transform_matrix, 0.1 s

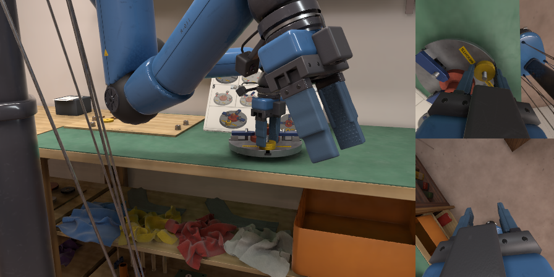R 195 -574 226, 14 -43 -89, -95 -31 0, 57. L 521 -37 56, 0 1 -100, -97 -26 0, 46. Base. Camera -117 -852 337, 46 85 -26, 88 -48 -1
right matrix: 0.273 -0.951 0.142 0.195 -0.846 -0.308 -0.435 -0.574 0.457 -0.001 -0.889 0.226; gripper: 0.057
left matrix: 0.259 -0.966 -0.001 0.521 -0.966 -0.259 0.007 -0.037 -0.007 -0.001 -1.000 0.056; gripper: 0.046
base: 0.000 0.000 0.000

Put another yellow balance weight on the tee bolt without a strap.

left matrix: 0.259 -0.966 -0.001 0.521 -0.966 -0.259 0.007 -0.038 -0.007 -0.001 -1.000 0.056; gripper: 0.057
